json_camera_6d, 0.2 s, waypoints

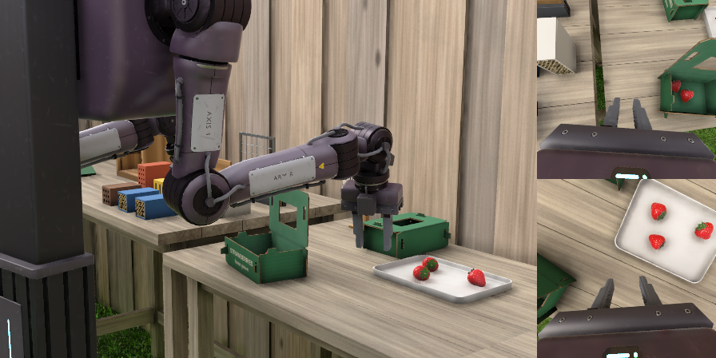R 206 124 1472, 8 93 36, 92 7 -40, 45. L -132 40 1720, 45 81 36, 43 16 -89, 22. Base. Camera 480, 0 -98 -18
{"right": {"position": [0.206, 0.124, 1.472], "rotation": [0.394, -0.364, 0.844, 0.915, 0.072, -0.396], "gripper": 0.045}, "left": {"position": [-0.132, 0.040, 1.720], "rotation": [0.780, -0.560, 0.279, 0.431, 0.158, -0.888], "gripper": 0.022}, "base": [0.000, 0.000, 0.000]}

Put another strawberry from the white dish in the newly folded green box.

{"right": {"position": [0.248, 0.124, 1.501], "rotation": [0.305, -0.365, 0.880, 0.950, 0.050, -0.309], "gripper": 0.045}, "left": {"position": [-0.131, 0.040, 1.720], "rotation": [0.780, -0.560, 0.279, 0.431, 0.159, -0.888], "gripper": 0.022}, "base": [0.000, 0.000, 0.000]}
